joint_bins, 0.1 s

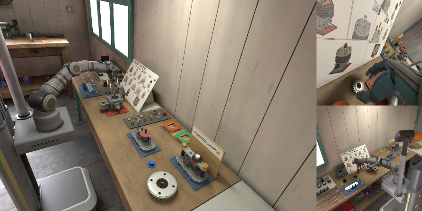R joints -43 60 -25 53 -15 78 106, 566 182 45, 0 0 -100, 28 -96 0, 41, tips 12 12 104, 20 66 105, 5 66 105. Torso joints 460. Base. Camera 106 -1024 726, 49 71 -51, 85 -52 8

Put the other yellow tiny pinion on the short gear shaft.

128 130 128 131 127 123 127 132 128 128 128 128 128 128 128 128 128 128 128 128 128
